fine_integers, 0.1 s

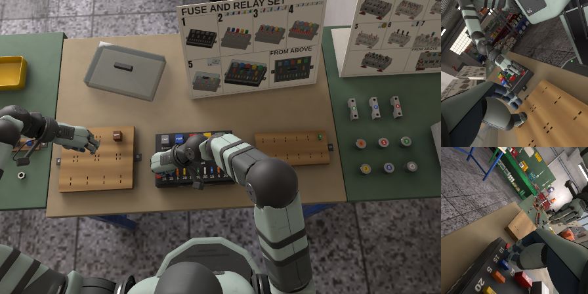R 406 88 917, 0 8 -100, 0 100 8, 0, tips 12 38 104, 20 41 105, 5 42 105, -8 34 51. L 460 290 993, -3 -5 -100, 4 100 -5, 14, tips 12 -26 104, 20 -53 105, 6 -53 105, -8 -34 55. Base. Camera 159 -68 1897, 31 -1 -95, -4 -100 -1
40642,8844,91702,72,-31374,-1189,0,1226,3768,10395,1992,4114,10522,469,4188,10503,-809,3438,5106,46040,29010,99331,-612,-31157,782,1391,1243,-2607,10412,1961,-5255,10477,574,-5260,10477,-819,-3391,5547,0,0,0

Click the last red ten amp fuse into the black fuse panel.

40627,8884,91325,66,-31354,-1169,0,1325,5168,9695,1892,3514,10223,398,3593,10207,-809,3538,4906,46055,29028,99335,-612,-31153,785,1362,1254,-2593,10413,1962,-5249,10478,572,-5254,10480,-821,-3393,5487,7,-6,-1
